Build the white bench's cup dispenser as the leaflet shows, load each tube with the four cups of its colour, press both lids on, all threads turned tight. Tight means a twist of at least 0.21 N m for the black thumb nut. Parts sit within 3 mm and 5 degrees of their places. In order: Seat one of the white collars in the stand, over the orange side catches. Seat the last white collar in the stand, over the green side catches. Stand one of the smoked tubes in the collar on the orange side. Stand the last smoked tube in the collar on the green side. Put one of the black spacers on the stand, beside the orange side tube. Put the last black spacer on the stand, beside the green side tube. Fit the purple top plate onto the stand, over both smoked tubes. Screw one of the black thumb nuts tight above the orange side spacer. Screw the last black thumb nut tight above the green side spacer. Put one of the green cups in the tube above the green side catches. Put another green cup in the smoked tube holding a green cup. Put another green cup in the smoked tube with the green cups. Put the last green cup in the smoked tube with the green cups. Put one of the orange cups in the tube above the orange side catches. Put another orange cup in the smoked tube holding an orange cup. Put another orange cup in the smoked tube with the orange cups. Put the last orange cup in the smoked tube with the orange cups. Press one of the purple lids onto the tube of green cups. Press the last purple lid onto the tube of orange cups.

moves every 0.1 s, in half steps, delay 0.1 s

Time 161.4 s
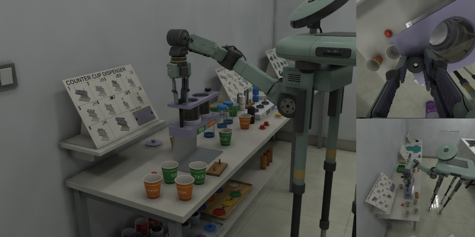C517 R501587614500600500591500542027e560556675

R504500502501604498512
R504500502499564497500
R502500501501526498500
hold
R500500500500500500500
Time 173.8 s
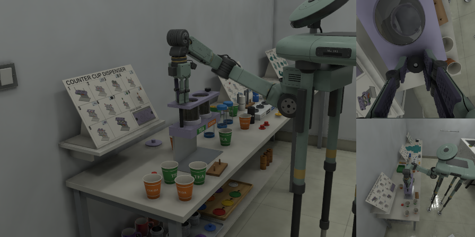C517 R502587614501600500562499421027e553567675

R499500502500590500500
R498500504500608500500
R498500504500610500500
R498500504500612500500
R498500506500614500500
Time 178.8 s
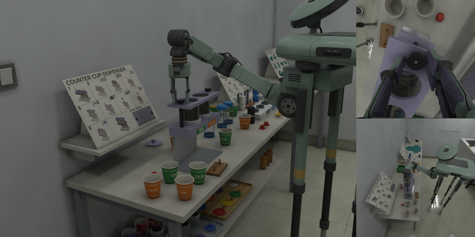C517 R502587614499600500400499507039e555565676

R500500500500392500500e504494502
R500502500500390500500
R500500500500390500500e502498501
R500500500500390500500e502498501
R500498500500390500500e500500500
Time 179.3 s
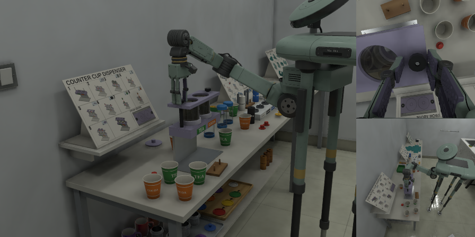C517 R502587614500600499433499426039e555565676

R500500500500392500500e501498498
R500500500500392500500
R500500500500392500500
R500500500500398500500e490514498
R500502500500436500500
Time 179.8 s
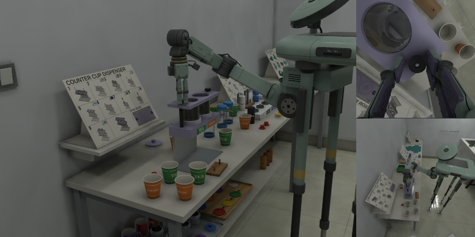C517 R502587614501600499536499407039e553567676

R500500500500476500500
hold
R500500500500500500471
hold
hold
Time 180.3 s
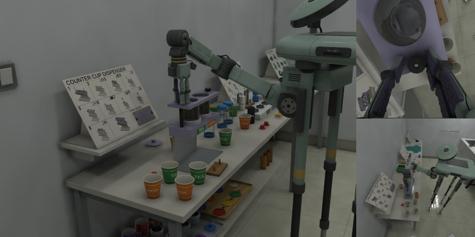C517 R502587614501600499562499421039e553567676

hold
hold
hold
hold
hold
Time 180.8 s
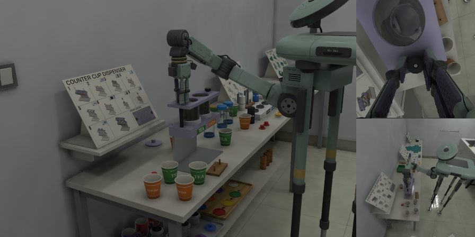C517 R502587614501600499562499421027e553567676

R497500501502546501500
R497500501502590501500
R497500501502608501500
R497500503502612501500
R496500505502612501500
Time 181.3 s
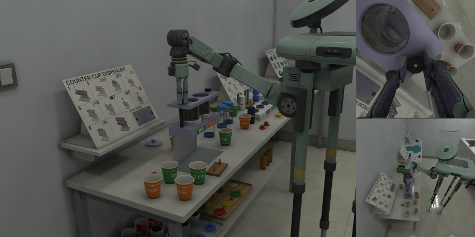C517 R502587613501600499526499403027e555564676

R496500505502616501500
R498500506502612501500e527460498
R497500507502614501500e518474499
R497500507502614501500e509488499
R498500510503614499500e502498501
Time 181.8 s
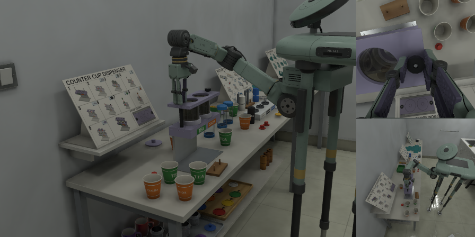C517 R502587613500600499426499433027e560556676

R498500510503612499500e503496499
R500500511503614499500e502498501
R500500511503612499500e503496499
R502500512503612499500e502498501
R504500510501612498500e502498501
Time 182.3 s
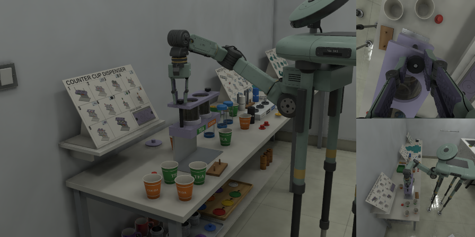C517 R501587613499600499404499527027e560556676

R504500510501614498500e500500500
R504500510502614496500e503498499
R507500509502612496500e500500500
R507500509502610496500e500498500
R508500508502612496500e496506500
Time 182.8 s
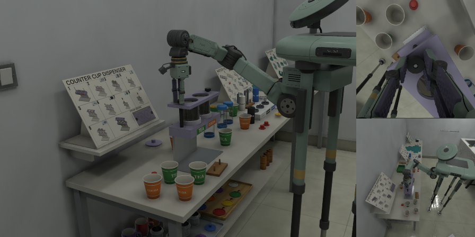C517 R501587613498600500472499596027e560555676

R508500508499612497500e502498501
R508500506499612497500e502498501
R507500505499610497500e502498501
R507500503499612497500e495508502
R507500503499612497500e500500500
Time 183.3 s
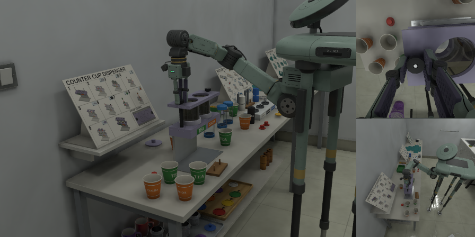C517 R501588614499600500558500582027e560555676

R506500502499612497500e497504501
R506500500499610497500e501496498
R504500500499606497500
R502500501499566497500
R502500501
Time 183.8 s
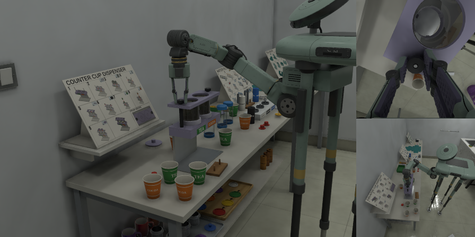C517 R501588614500600500600500496027e561554676

hold
hold
R500500500501500498512
hold
hold
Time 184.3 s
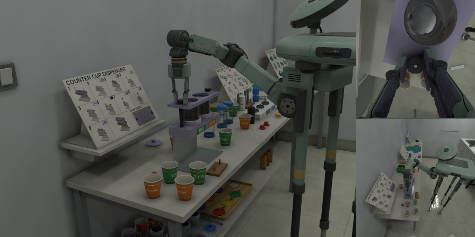C517 R501588614500600500597500476028e562553675

hold
hold
hold
R500500500500480500500
R500500500500444500500
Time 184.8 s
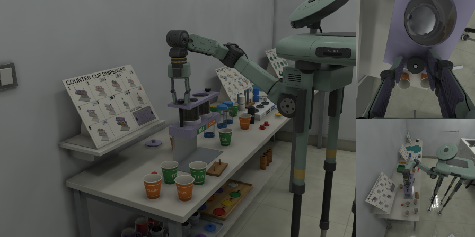C517 R501588614501600500597499476039e562553675

R500500500500414500500
R500500500500406500500e479534504
R500500500500404500500
R500500500500406500500
R501500498500402500500
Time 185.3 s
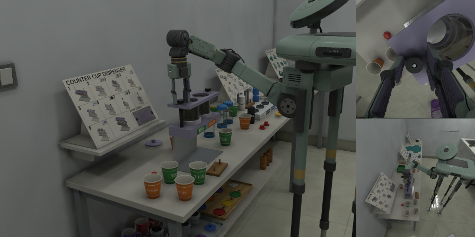C517 R501587614500600500590499544039e558560676

R500500500500404500500
R500500500500406500500
R500500500500406500500e498502499
R500500500500406500500
R502498501502404501500e500500500
